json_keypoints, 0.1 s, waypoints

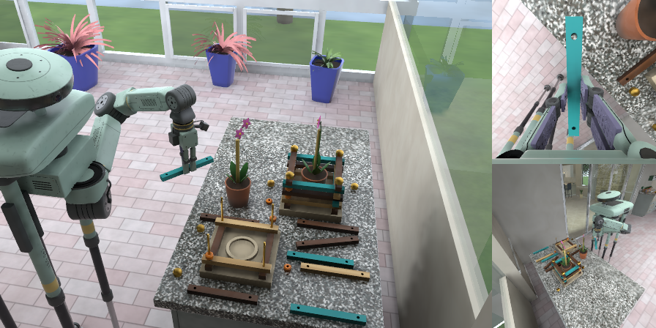R 479 196 123, 0 0 -100, 70 -72 0, 19. Base. Camera 862 -898 967, -14 79 -59, 99 17 0
{"arm": {"points": [479.4, 196.6, 243.1, 465.7, 210.4, 123.1, 492.9, 182.5, 123.1]}, "base": [0.0, 0.0, 0.000]}

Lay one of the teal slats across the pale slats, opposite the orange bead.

{"arm": {"points": [479.4, 195.4, 243.7, 472.4, 203.0, 123.7, 486.3, 188.7, 123.7]}, "base": [0.0, -40.2, 0.000]}
